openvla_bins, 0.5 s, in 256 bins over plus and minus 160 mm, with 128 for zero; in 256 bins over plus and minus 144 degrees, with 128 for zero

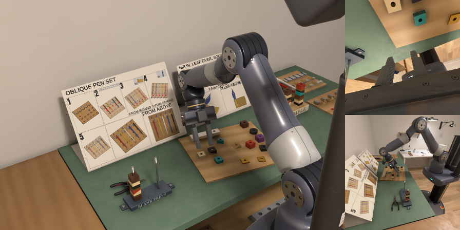R 108 98 1307, 21 98 1, 95 -20 25, 34. Base. Camera 876, -4 -85 -52

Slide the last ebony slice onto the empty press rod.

213 120 160 128 132 131 73 128 128 128
